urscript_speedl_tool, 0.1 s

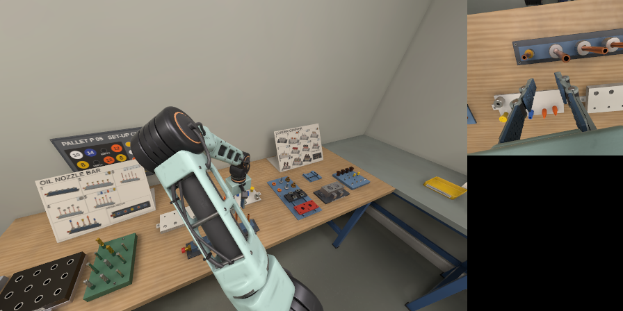R 20 620 488, 0 100 0, -86 0 -51, 44. Base. Camera 740, 0 55 83, 100 0 0

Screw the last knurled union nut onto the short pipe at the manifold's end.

speedl(in_tool([-0.052, -0.135, -0.056, 0.00, 0.02, -2.18]), a=5)
rq_move(174)
set_base([0.000, 0.000, 0.00])
